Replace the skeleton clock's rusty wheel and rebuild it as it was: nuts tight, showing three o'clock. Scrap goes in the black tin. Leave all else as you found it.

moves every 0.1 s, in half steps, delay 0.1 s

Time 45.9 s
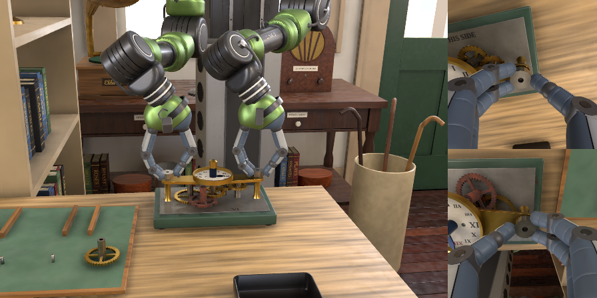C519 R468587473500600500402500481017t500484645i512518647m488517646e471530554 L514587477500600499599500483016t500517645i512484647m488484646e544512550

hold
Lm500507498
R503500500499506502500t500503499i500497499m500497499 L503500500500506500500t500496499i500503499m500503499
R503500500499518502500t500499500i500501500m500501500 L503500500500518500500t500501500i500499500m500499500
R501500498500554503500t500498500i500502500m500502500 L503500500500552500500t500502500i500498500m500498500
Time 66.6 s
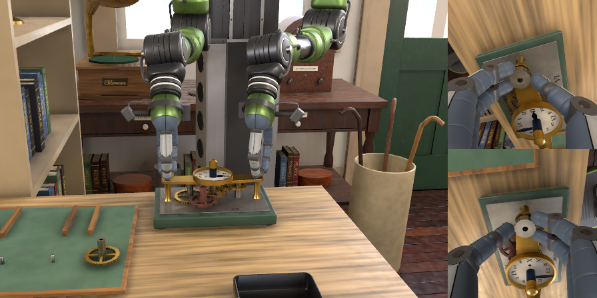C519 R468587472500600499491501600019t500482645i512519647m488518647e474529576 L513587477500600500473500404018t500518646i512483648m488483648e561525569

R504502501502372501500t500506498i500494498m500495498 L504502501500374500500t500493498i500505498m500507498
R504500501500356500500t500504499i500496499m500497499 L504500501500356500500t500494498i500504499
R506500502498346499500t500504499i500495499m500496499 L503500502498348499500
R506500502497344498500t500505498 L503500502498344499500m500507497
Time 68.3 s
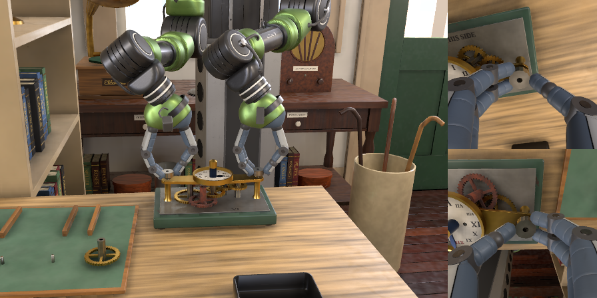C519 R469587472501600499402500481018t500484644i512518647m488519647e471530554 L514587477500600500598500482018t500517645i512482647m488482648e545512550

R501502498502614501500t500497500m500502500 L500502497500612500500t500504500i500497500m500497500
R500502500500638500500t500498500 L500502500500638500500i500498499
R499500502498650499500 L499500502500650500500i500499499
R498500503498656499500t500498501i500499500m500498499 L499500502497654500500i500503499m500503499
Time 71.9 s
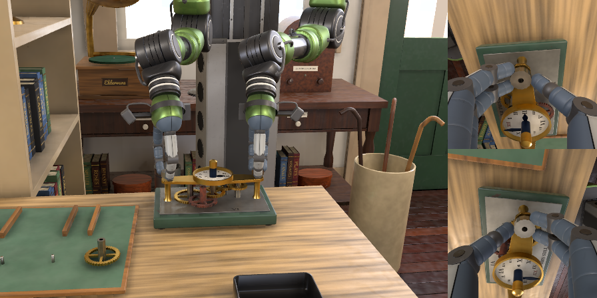C519 R468587472500600501477499597019t500482646i512517647m488519646e474529574 L513587477500600501486501401019t500518645i512482647m488483647e559525568

R504500501497460500500t500504498i500494498m500497499 L504500501499458502500t500496498i500504498m500504498
R504502501499412502500t500508497i500492498m500495498 L504500501502410501500t500492498i500507497m500507498
R504502501500376503500 L504500501500376500500t500492498
R504500501499358502500t500506498i500493498m500497499 L504500501500358500500m500507498
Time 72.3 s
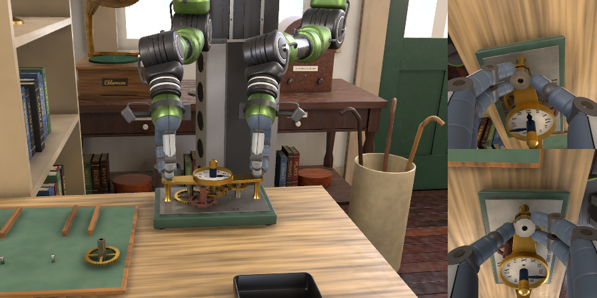C519 R468587472500600500473500596017t500483645i512518647m488517646e474529574 L513587477500600500491500400017t500518644i512484646m488483646e559525568

R503500502498348499500 L504500501498348499500t500495498i500504499m500506498
R503500502498344499500t500506498i500492497 L504500501498344499500t500496499i500503499m500505498
R503500502498342499500t500507498i500491497m500495498 L503500502498344499500
R504500501500350497500 L503500502498350499500
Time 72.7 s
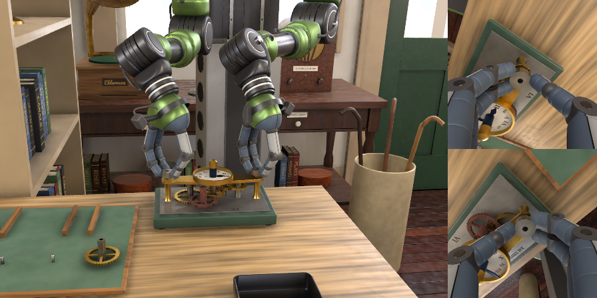C519 R468587472499600500413499549017t500484645i512518647m488517646e474530565 L514587477499600501565501424017t500517645i512484646m488483646e552520561

R504498501501390498500 L504500501500390497500t500495498i500504499m500506498
R503498500501436498500 L504500501t500494498i500505499m500507498
Rm500493498 L504500501501474498500t500493498i500506498
R503500500 Lt500494498
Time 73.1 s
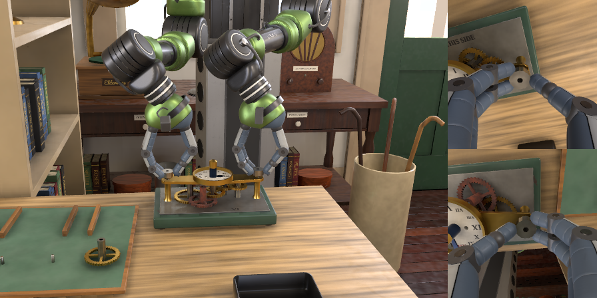C519 R469587473500600499401500484016t500485645i512518647m488518646e471530554 L514587477500600499598500480017t500517644i512483647m488483646e545513551

Lm500508498
hold
R503500500500502500500t500503499i500495499m500497499 L503500500499504502500t500497499i500503499m500504499
R503500500500508500500t500499500i500499500m500499500 L503500500499510502500t500500501i500501500m500500499
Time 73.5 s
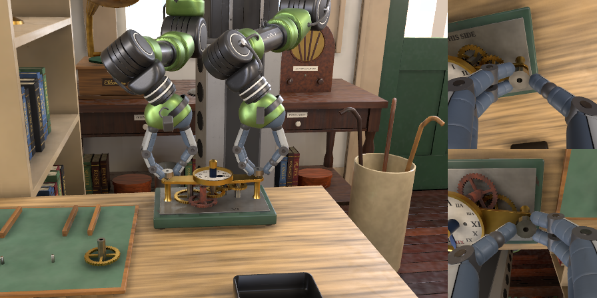C519 R469587473500600499402500480016t500485645i512518647m488518646e471530554 L514587477500600500599500484017t500516644i512483647m488482647e544512550

R501500498500534500500t500498500i500501500m500501500 L501500498499534502500t500502500i500499500m500499500
R501500498502572501500t500497500i500503500m500502500 L500502497502572501500t500503500i500498500m500498500
R501502498502610501500t500497500i500503500m500502500 L498502499502610501500i500498500m500498500
R500500500500636500500 L500502500500636500500t500502500
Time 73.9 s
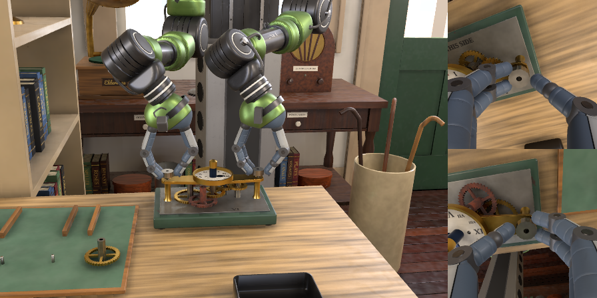C519 R469587472500600500400500502022t500482645i512520647m488522647e471530555 L514587477500600500593500463022t500519645i512480647m488480647e546514552

R499500502500648500500m500500499 L499500502497650500500i500500499
R499500502498654499500 L499500502497654500500
R499500502497652500500t500503501i500493500m500499500 L499500502496652499500t500497501i500506500m500505500
R499500502497646500500i500493499m500501500 L498500499496644499500i500505500
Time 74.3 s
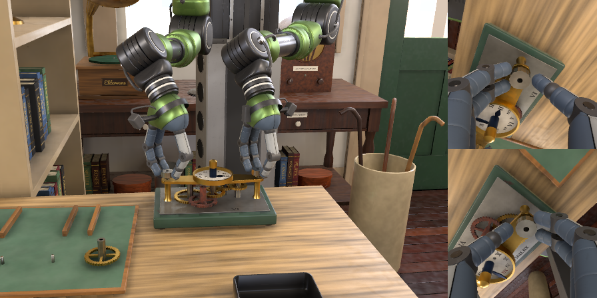C519 R468587472500600501431499573024t500481645i512521647m488522646e474530567 L514587477500600502538502408024t500520645i512479646m488479647e554522563

R498500499496628499500t500504500i500496499 L498500499494628501500t500496500i500505500m500505500
R500500497494590501500t500501499i500497499m500499500 L500500497496588502500t500501500
R501500498494540501500t500504498i500495498m500497499 L501498498496540502500t500496499i500503499m500503499
R503500500499476502500t500507497i500492497m500494499 L503500500499476502500t500493498i500507498m500505498
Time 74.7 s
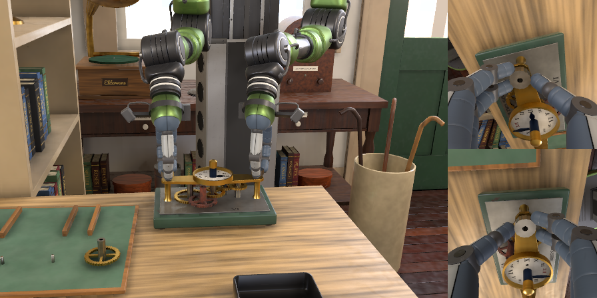C519 R468587472501600500489500599021t500483645i512518647m488522646e474529575 L513587477500600500475500403019t500518646i512482647m488482647e560525568

R503500502499424502500t500508497i500490497m500494499 L504500501500424500500t500491496i500508497m500507497
R505500503502384501500 L504500501500384500500t500492497i500508497m500507497
R505500503499362502500t500505499i500492498m500499500 L504500501500362500500t500493497
R506500502498350499500t500504499i500493498 L504500501498350499500t500495498i500505498m500505498
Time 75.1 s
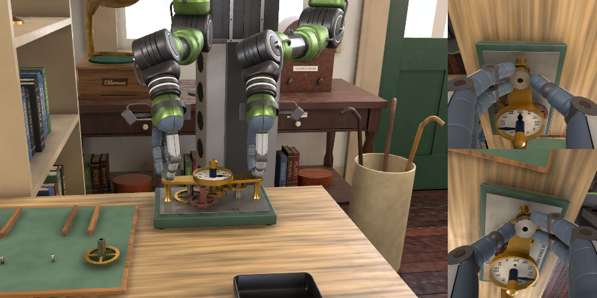C519 R468587472499600501453499588017t500484645i512518647m488518646e474529573 L513587477499600501512501401016t500516645i512484647m488483646e558524567

R506500502498344499500t500505499 L506500502498346499500
R503500502498342499500 L505498503498344499500
R503500502498344499500 L505498503498344499500t500496499i500504499m500504499
R503500502500378497500t500502499i500496499 L503498502500376497500t500498500i500502500m500502500
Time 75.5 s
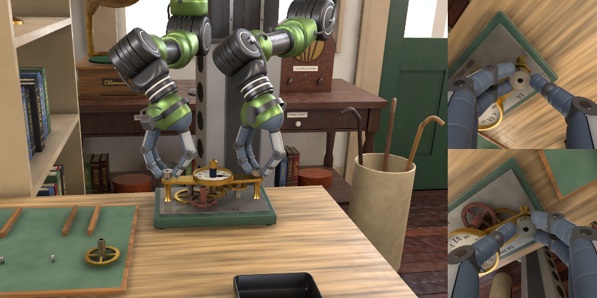C519 R469587472499600500403499524017t500484645i512518647m488519646e473530562 L514587477499600500582501443017t500517645i512483647m488483646e550519559

R504500501501424498500t500499500i500501500m500500499 L504498501500422497500t500501500i500499500m500499500
R503500500t500498500i500502500m500501500 Lt500502500i500499500m500498500
Rt500496500i500503500m500502500 Lt500503500i500498500m500497500
Rm500502500 Lt500503500i500498500
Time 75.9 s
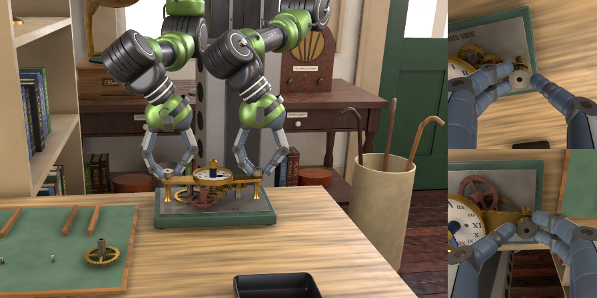C519 R469587472500600499402500481021t500483645i512520647m488521646e471530554 L514586477500600500599500483020t500518645i512481647m488481647e545512550

Ri500502500
Li500499499
R499500502500502500500 L500502503500502500500
R499500502500534500500 L499502502500534500500
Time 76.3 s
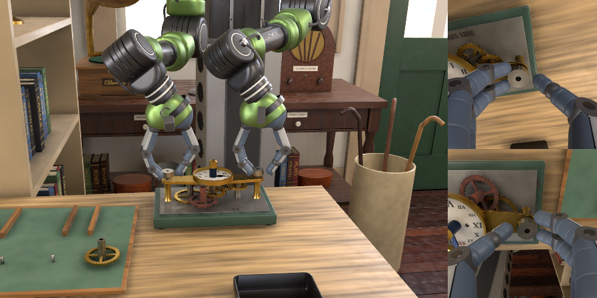C519 R469586472500600500402500480025t500480645i512522647m488523646e471530553 L514586477500600500599500484025t500521645i512478647m488479647e544512550

R499500502500580500500 L499502502500582500500
R500502503500622500500 L499502502500622500500
R500500503498644499500t500498500m500499500 L500500503500646500500
R500500503498654499500i500500499m500498500 L500498503497654500500t500501500
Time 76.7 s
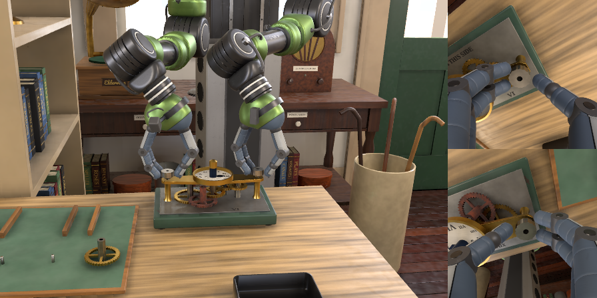C519 R469587472499600500402499522026t500480645i512522647m488523646e472531558 L514587477500600501583501445025t500521645i512479646m488479647e547516555

R500498500498656499500t500501501i500496499m500500501 L500500500497656500500t500499500i500501500m500503499
R498500499497652500500t500504501i500493500m500497501 L500500497497650500500t500496500i500504500m500506499
R500500497497642500500i500495500m500496501 L500500497497642500500m500505500
R500500497494620501500t500506500i500498500m500495500 L500500497494620501500t500496500i500504500m500504500
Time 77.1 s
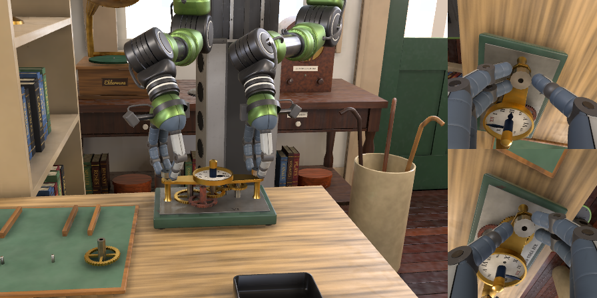C519 R468587472500600502452498587022t500481646i512518647m488521647e475530570 L513587477500600502514502401021t500519645i512481646m488482646e556523565

R501498498494580501500t500501500i500500499m500494500 L500500500494580501500t500501500i500504500m500499500
R503498500494528501500m500494499 L503500500496528502500t500499500i500501500m500502500
R504500501497464500500t500504499i500496499m500498499 L504500501499464502500t500496499i500504499m500505499
R503502502500416500500t500508497i500493498m500496498 L504502501502416501500t500492497i500506497m500508497
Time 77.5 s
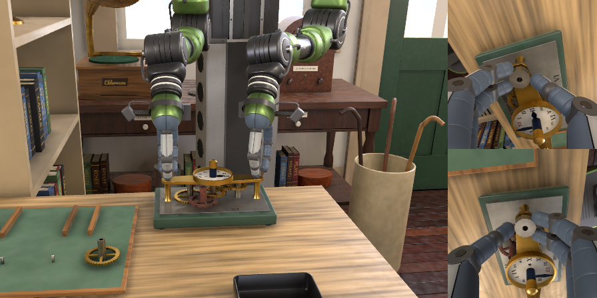C519 R468586472500600500490500599019t500482646i512519647m488517647e474529575 L513586477500600499474499403019t500518645i512481647m488482647e561525569

R503502500502378501500t500510496i500491497m500494497 L504502501502378501500t500492497i500507497m500508497
R503500500500358500500t500510496i500491497m500494498 L504502501500358500500t500494498i500504499m500507498
R504498501497348500500 L504498501498348499500t500496498i500503499m500505498
R503496502497344498500 L503498502498344499500
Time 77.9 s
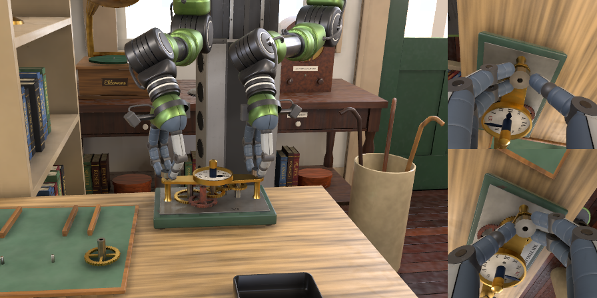C519 R468587472499600501433498575016t500485645i512518647m488517646e474530571 L514587477499600501536501407017t500516645i512483646m488483647e556523566

R503496502498342499500 L503496502498344499500t500495498m500506498
R503494502500348497500 L503494502498348499500t500495499i500503499
R504494501501386498500 L503494502500386497500
R503494500501432498500 L504494501500432497500t500493498i500504499m500506498
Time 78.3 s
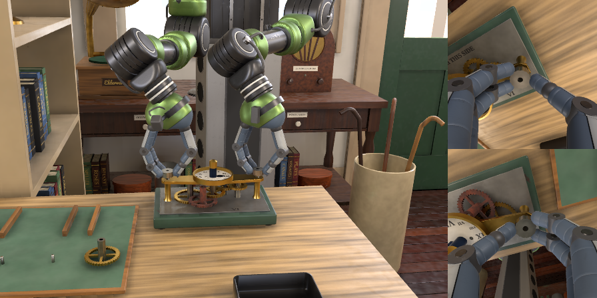C519 R469586472499600499400499500016t500485645i512518647m488517647e472531559 L514586477499600499593501464017t500517645i512483646m488483647e548516555

Li500505499m500507498
Li500506498
L502498501
L502498501m500508497
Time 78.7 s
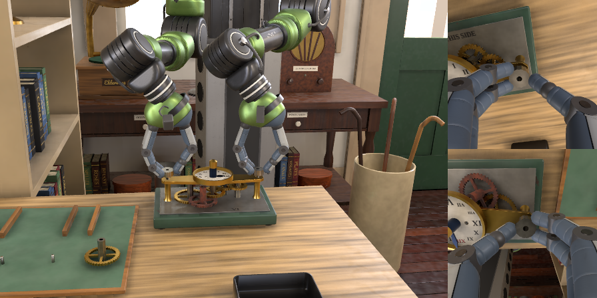C519 R469586473500600500402500480016t500485645i512519647m488517647e471530554 L514586477500600499599500484017t500516645i512482647m488482647e545512550

R503502500500502500500t500504499i500494499m500496499 L502500501502504501500t500497499i500504499m500505499
R503504500500508500500t500501500i500499500m500499500 L502502501502508501500t500499500i500501500m500501500
R501506498500530500500t500499500i500501500m500501500 L500504500499530502500t500502500i500499500m500499500
R501506498499568502500t500497500i500502499m500503500 L500504500499566502500t500503500i500497500m500497500
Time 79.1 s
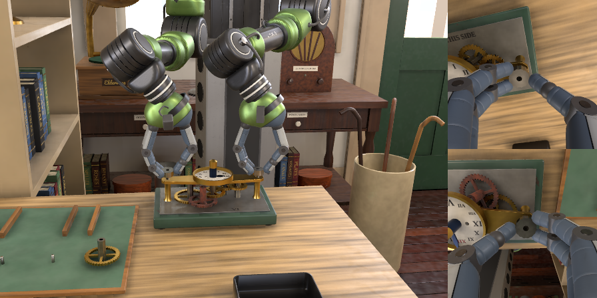C519 R469586472501600500402500482018t500484646i512520648m488518647e471530553 L514586477500600500598500481018t500516645i512481647m488482647e545512550

R501504498499606502500t500496500i500503499m500503500 L500504500500606500500t500504500i500497500m500496500
R500502500500634500500t500496500i500504500m500503500 L500504500500634500500m500497500
R499500502498648499500i500501500 L499502502498648499500
R499500502498654499500 L499500502497652500500t500502500i500500499
